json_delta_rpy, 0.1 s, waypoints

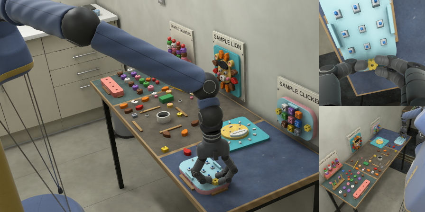R 262 -1110 830, 0 0 -100, 78 -62 0, 14, tips 0 -20 159, 15 14 158, -15 18 161. Base. Camera -621 -1880 1735, 59 67 -45, 71 -70 -11

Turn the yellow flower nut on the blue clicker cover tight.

{"arm": {"position": {"x": -2.0, "y": -3.3, "z": -1.3}, "rotation": {"roll": 0.2, "pitch": -0.1, "yaw": -0.2}, "grip": 0.00, "thumb": {"thumb_x": 0.0, "thumb_y": 5.1, "thumb_z": -2.0}, "index": {"index_x": 0.0, "index_y": 0.3, "index_z": 0.3}, "middle": {"middle_x": 0.0, "middle_y": -6.1, "middle_z": -2.1}}, "base": {"forward": 0.0, "left": -0.1, "turn_left": 0.0}}
